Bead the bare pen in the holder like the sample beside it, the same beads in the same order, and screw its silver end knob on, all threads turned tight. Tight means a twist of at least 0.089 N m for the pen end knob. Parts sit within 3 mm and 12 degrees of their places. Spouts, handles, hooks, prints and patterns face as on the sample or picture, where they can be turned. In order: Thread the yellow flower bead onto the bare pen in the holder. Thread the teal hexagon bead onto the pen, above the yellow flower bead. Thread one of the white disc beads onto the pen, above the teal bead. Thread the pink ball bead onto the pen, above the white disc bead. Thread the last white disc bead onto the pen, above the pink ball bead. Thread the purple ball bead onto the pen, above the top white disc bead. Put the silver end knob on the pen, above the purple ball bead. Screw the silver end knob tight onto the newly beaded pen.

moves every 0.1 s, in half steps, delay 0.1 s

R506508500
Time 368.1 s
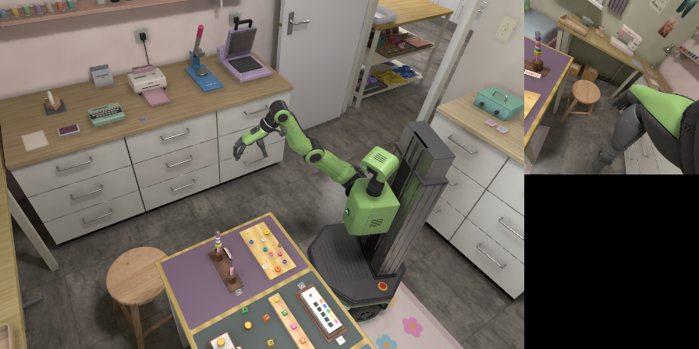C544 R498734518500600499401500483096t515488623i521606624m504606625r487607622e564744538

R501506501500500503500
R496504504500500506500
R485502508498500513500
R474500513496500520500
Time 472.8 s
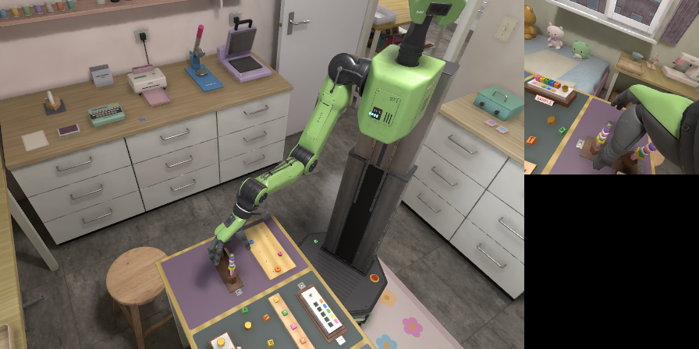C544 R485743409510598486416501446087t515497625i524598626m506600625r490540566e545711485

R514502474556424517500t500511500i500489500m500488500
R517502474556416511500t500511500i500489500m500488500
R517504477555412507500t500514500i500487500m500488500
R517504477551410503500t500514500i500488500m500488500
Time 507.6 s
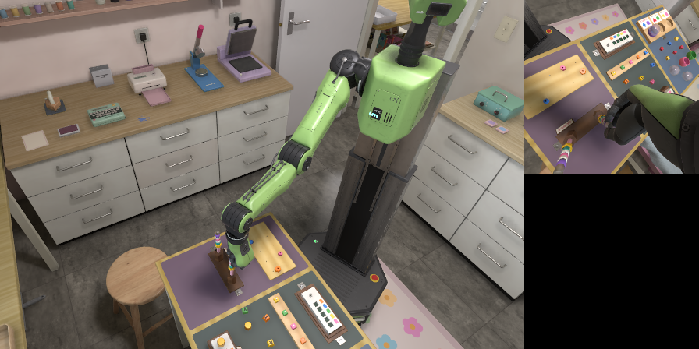C544 R485743408459582540550557434009t514536623i524559625m506559624r490542557e533685457

R504504483486600502500t502504499i500499500
R501504486484600501500r500500501
R499504487486600499500
R499504487486600496500t502505499i499498499
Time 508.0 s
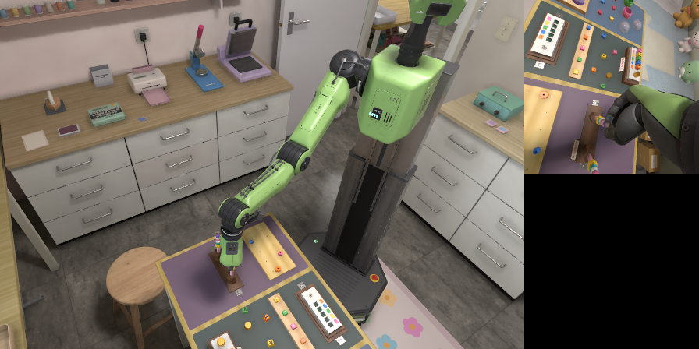C544 R485743408494587548489547413009t515536623i524559625m506559625r490543557e532688460

R501504489486602494500m500498499r500500499
R502504490486602494500t502506499m500497499
R502506490489600491500t501503499m500498499
R502506493491600490500i500498500
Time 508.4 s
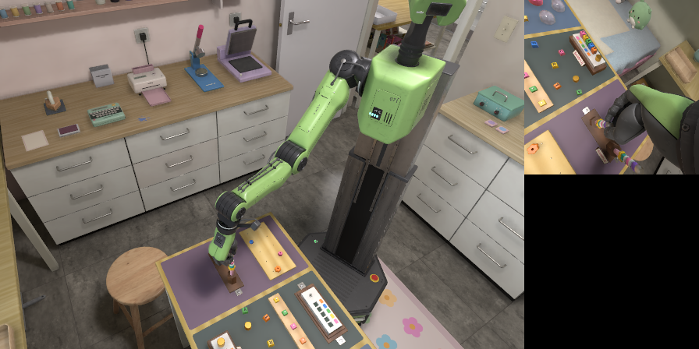C544 R484743408531591528433542439008t515537623i523559625m506559625r490543556e531691465

R503506494492602488500r500500501
R506506495494602487500t501504499
R507506493498600486500
R509506492499600484500t501505499
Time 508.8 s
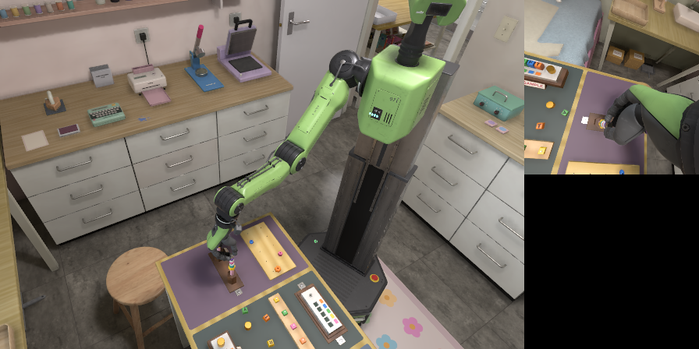C544 R484743409549587491413549498008t515536623i524559625m506559624r490543557e531694468

R510506491501600486500r500500499
R512506492505602488500t502506499i499497499m500498500
R513506491508602488500
R516506488509600489500t502507498m500497499
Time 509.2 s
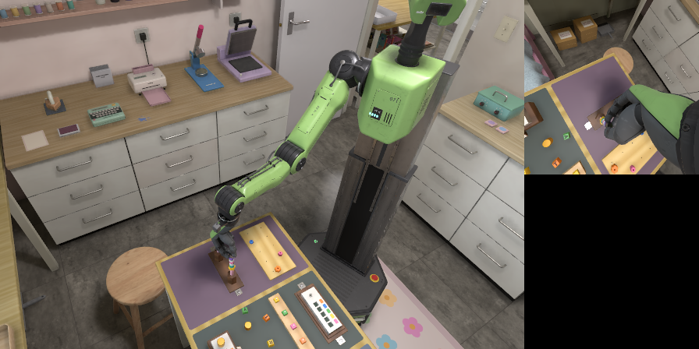C544 R484743410538582458441557558008t514536624i524559625m506559625r490543556e532695469

R518506487509600492500t503507498
R518504487512598495500
R518504484511598498500
R518504481511594498500
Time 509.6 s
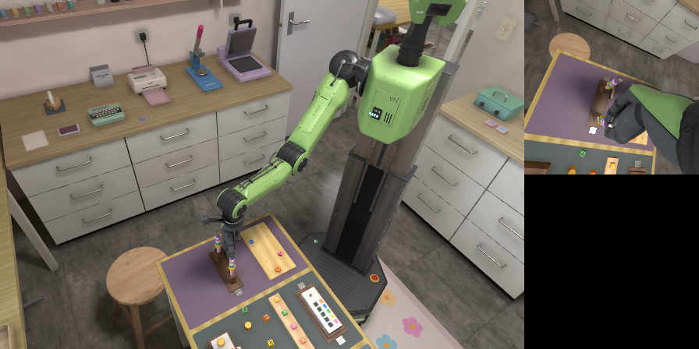C544 R484743409504584446500554584008t514536624i523558625m506559625r490543556e533693466

R519504483511580501500t504508498r500501499
R516504482507560502500
R514504482504532502500
hold
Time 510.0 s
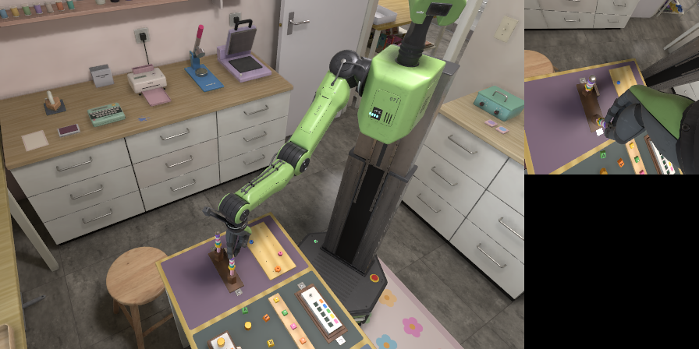C544 R485743409482587454538550578008t514536624i523558625m506559625r490544556e533691463

R511506485501502501500
hold
hold
R511506485501498501500t503505499
R509506486501494501500t501501500i500499500m500499500
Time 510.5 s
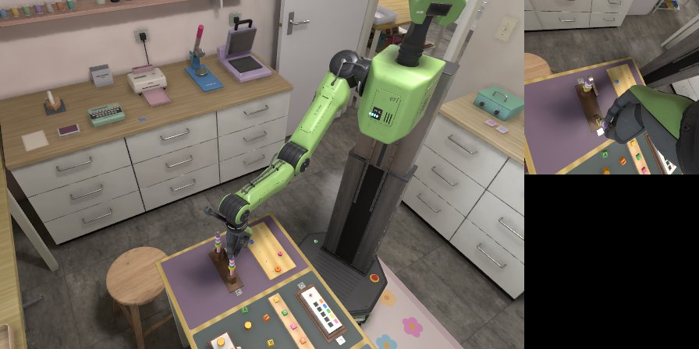C544 R485743409481587454538550578008t514536624i523558625m506559625r490544555e533691463

R506506486499474501500t500499500i500501500m500501500
R505506488494450503500t500498500i500503500m500503500
R503506489490428507500t500497500i500505500m500504500
R502506487490412509500t500497500m500504500
